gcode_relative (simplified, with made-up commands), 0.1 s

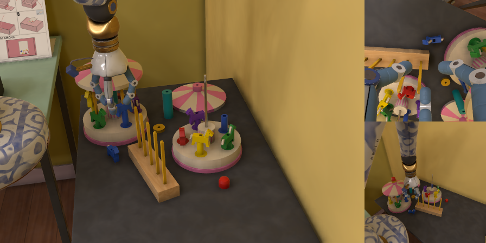R 395 86 183, 0 1 -100, 19 98 1, 43, tips 0 -29 147, 26 15 146, -25 15 147. Base. Camera 412 -911 759, 12 83 -55, 98 -18 -4

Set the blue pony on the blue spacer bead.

G91 G1 X-7.7 Y3.9 Z-19.2 A0.3 B-0.1 C1.0 S42.8
